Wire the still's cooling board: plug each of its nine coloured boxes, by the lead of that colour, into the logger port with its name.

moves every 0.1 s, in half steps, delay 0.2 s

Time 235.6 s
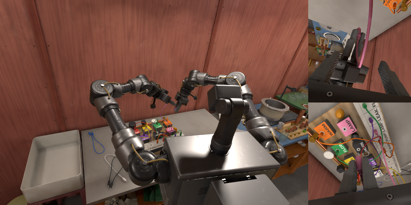C531 R552672505472596495521501402011e618594462 L540649499562562548439500579080e449602425

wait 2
L494482494
L482452487
R495506511498500506500 L461428475499498502500
R486516529495500518500 L440428467496492502500
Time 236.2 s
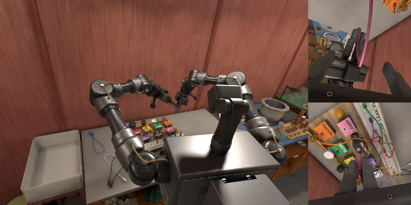C531 R552672505472596495521501402011e618594462 L539648498562562547439500579090e449602424

R478538545494500529500 L419456468492486505500e458466443
R475564555493500533500 L401496473487480506500e454482442
R479592548494500529500 L390528476483478508500e453496447
R488610530495500518500 L387544476483476508500e454506452
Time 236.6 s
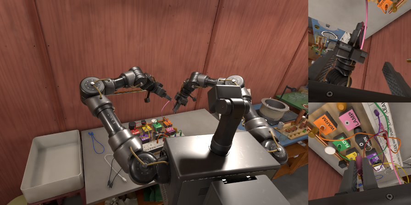C531 R548678512457590491521500402011e619605467 L524637492557566550433502574090e441594413

R493618512 L387542473483476508500e458506454
R497620501 L386542471483474508500e461508454
R498608499 L386542471483474508500
R501588498 L387542473482474510500
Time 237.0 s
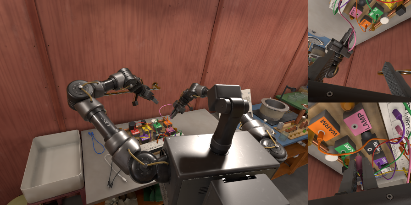C531 R547698516450586489521500402011e619619470 L505644488546573550423506563090e434595406

R502560501 L388542475482474510500
R501530498 L391540474483474508500
L401536473486478508500e478508467
L421528479489482507500e486502477
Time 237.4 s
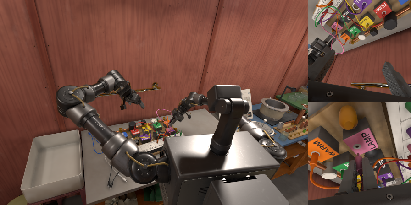C531 R547713516450586489521500402011e617631471 L483652483533581548413507548090e427598397

R500498500 L447520486491488506500e494498487
hold
hold
L502498501
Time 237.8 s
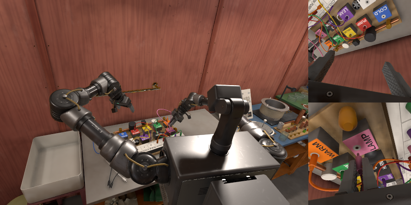C531 R547714516450586489521500402011e617632471 L469658479525586545408507538090e423599392

hold
hold
L500500500
hold
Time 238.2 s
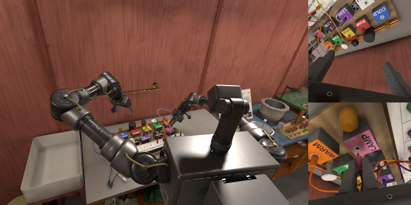C531 R547713516450586489521500402011e617632471 L469657479525586545408507538090e424599392

R503498499
R503498499
hold
R500500500
hold
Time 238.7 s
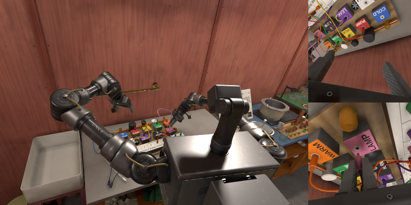C531 R547713516450586489521500402011e618631472 L469658479525586545408507538090e424599392

R500502500
R500510500499500502500
R500518500
R500526500
R500528500
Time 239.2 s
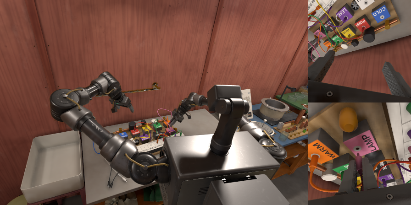C531 R547714516450586489521500402011e617633472 L469658479525586545408507538090e424599392

R500526500
R501526498
R501530498
R500532500
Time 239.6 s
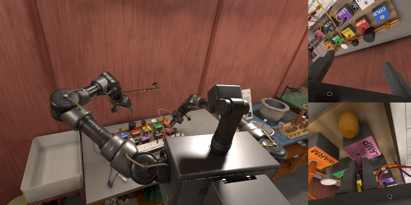C531 R547717516449585489521500402011e617635471 L469657479525586545408507538090e424599392

R500536500
R500538500
R500538500
R500536500
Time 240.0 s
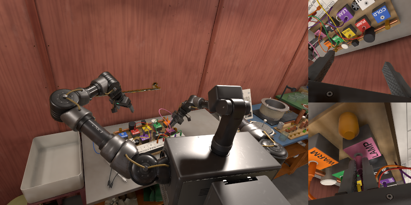C531 R547718516448585489521501402011e617636471 L469657478525586545408507538090e424599392

hold
hold
R500520500499500497529
R500508500
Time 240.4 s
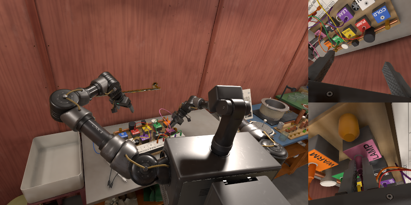C531 R547719516448585489521501402011e616637471 L469657478525586545408507538090e424599392

R500506500
hold
R499496497501500498500
hold
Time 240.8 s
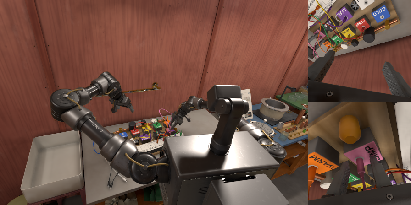C531 R547720517449585489521500402040e617637472 L469658479525586545408507538090e424599392

hold
hold
R502500501
hold
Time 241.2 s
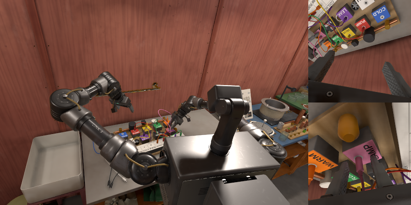C531 R547720516449586489521500402040e616636471 L469657479525586545408507538090e424599392

hold
hold
hold
hold
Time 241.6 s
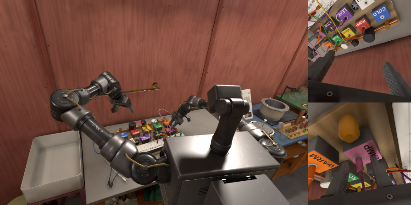C531 R547720516449586489521500402040e617636471 L469657479525586545408507538090e424599392

R512470503499500497500 L474510493494490501500
R524436503500500496500 L445520486492478502500
R527406505502500494500 L420528478488470504500
R522398502502500494500 L412530475486466503500
R517390503501500491500 L407532475483464504500
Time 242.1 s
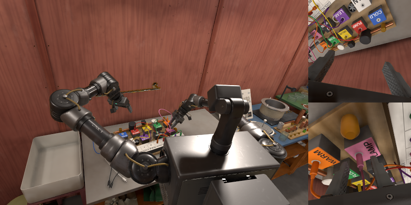C531 R549714517451586489521500402040e618632472 L464659478521587544405507532090e423600391

R512386503501500491500 L406534476483462504500e495502490
R509386501501500491500 L406534476484464507500
R509390501501500491500 L409530476484464507500
R509392501501500491500 L410530474485464505500
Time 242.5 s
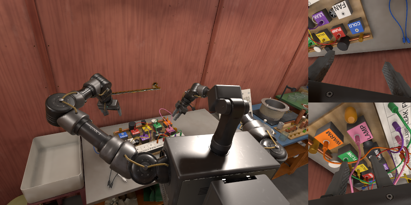C531 R553694518455589490521500402040e621617470 L446666473510592538401507508090e421602388

R509396501502498494500 L412536475485464505500
R506414502502498494500e478442474 L415554477485468505500
R506436502 L426574479486472503500
R504464500 L446592485489478503500e494532510
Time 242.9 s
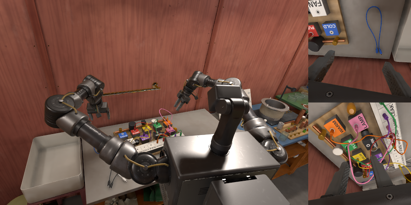C531 R554670518460591491521500402040e616600465 L426673468497596529402503480090e419605388

L464604489494486501500
L480606494496492502500
L486604496497494501500
R500500500 L490588496e492554509
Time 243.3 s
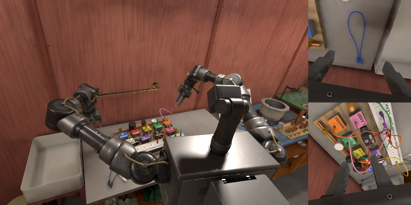C531 R555663518462592492521500402040e615597463 L417688465493597522405501468090e419610390

L492566497500496500500e494544506
L497536498
hold
hold
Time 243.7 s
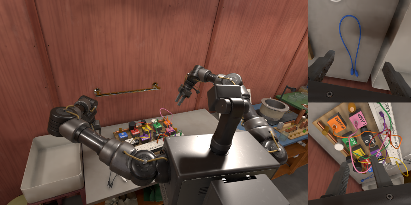C531 R555664518462592491521500402040e615597463 L414706464492598520406500465090e417620392

L501498498
hold
L496514510500500500460
L493538526500500500460
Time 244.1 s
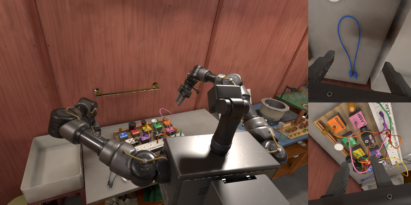C531 R555664518461592491522500402040e615597463 L414708464492598520407500464090e417621392

L487562544500500500460
L483578553500500500460
L485586550500500500460
L490588534502500501472
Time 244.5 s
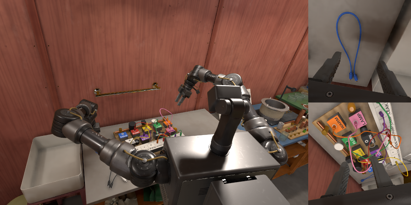C531 R555663518461592491522500402040e615597463 L413714469492598520407500464060e419624398

L495578516
L497560505
L500536500
L500518500
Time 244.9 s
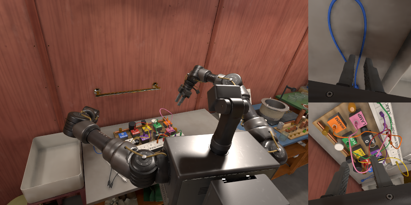C531 R555664518461592491521500402040e615597463 L411731476492598520407500464018e424635407

hold
hold
hold
L500502500500500500482
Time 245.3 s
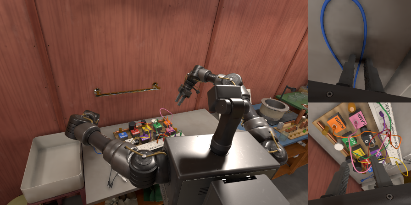C531 R555664518461592491522500402040e615597463 L411735476492598521407500464017e425638408

hold
hold
hold
hold
hold
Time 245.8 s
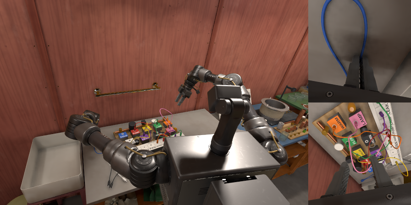C531 R555664518461592491522500402040e615597463 L411735476492598521407500464003e425638408

R528500485500510500540 L499482502502502501500e497482498
R561498467501518503540 L498464503506506502500
R592492452500524507540 L500444507509508501500
R605492443501526510540 L506436506511510502500
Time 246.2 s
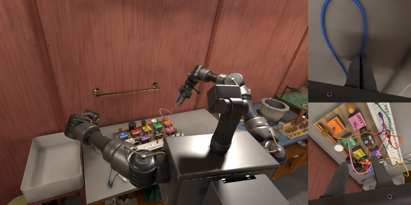C531 R558664516461592493518500402050e617596463 L410734476492597521406500465003e425638408

R607490442499528509539 L505432510512512503500
R603494445500528507500 L503432514515516502500
R599496444498526506500e639510453 L500424514521518501500
R599496444499526509500e633512442 L501408517523520501500e476460447
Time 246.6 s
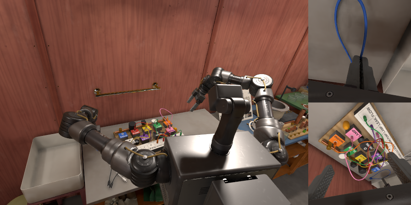C531 R578662506455589501500501400107e651595461 L411722478492595529404501472003e421631402

R600492443499526509500e625518437 L504394519525524502500
R599492444500526507500e614522435 L508388521527526503500
R585496455498522506500e591522442 L507390523529526502500
R556500464498516503500 L506394525531528500500
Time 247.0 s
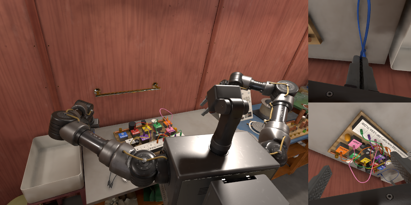C531 R597661495451587510481501402110e677597451 L411704482497590544401503487003e417624393

R503512469496512495500 L504394524531528500500
R453524466494508487500 L505392522532528499500
R417534459493508481500 L508392517529526499500
R405538456492508479500 L509392515525526497500e495482471
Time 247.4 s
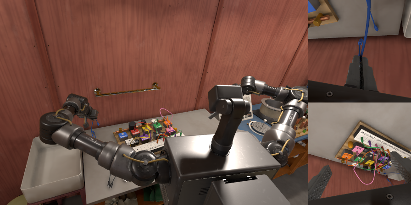C531 R605662488453587515470500405110e690601442 L413682486506579561400503506003e413620383

R404538454494508480500 L518390513523522498500e500472481
R408536454493508481500 L529388511520520498500
R424530459493506484500e390474535 L535388508517518499500
R443522471496506488500 L539388506515518498500
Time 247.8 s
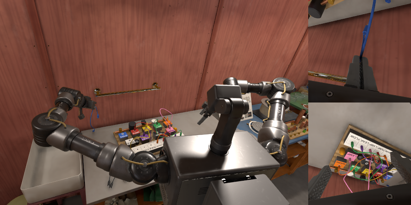C531 R586669480466593513465500406110e672595452 L416661489518567572403502522003e412617377

R467512484498504492500 L542384505514514497500
R488506493 L546386503509512496500
L554390501506510499500
L566394501503510499500e520448513
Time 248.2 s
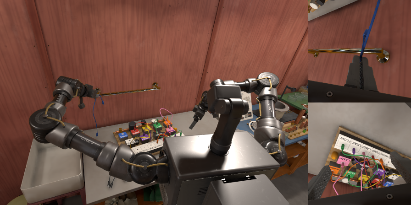C531 R576673475474596511462500408110e654591458 L423639490526559576405500533003e413611375

L575404500503508499500e521448511
L575420500501506498500
L552450500
L522480499
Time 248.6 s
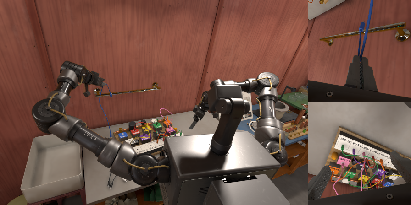C531 R577673474474596511462500408110e654591458 L438618490532557576408500539003e418600378

hold
hold
hold
hold
